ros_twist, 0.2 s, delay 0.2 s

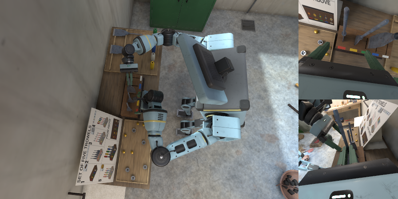R 572 -4 236, -16 94 -31, 99 17 0, 7. L 510 112 188, 50 0 -87, 0 -100 1, 110. Base. Camera 425 428 1282, 1 -31 -95, -99 -11 2

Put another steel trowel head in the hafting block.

right_twist: {linear: {x: 0.000, y: 0.004, z: -0.003}, angular: {x: 0.00, y: 0.00, z: 0.00}}
right_gripper: {position: 0.000}
left_twist: {linear: {x: 0.000, y: 0.000, z: 0.000}, angular: {x: 0.00, y: 0.00, z: 0.00}}
left_gripper: {position: 0.110}
cmd_vel: {linear: {x: 0.000, y: 0.000}, angular: {z: 0.00}}
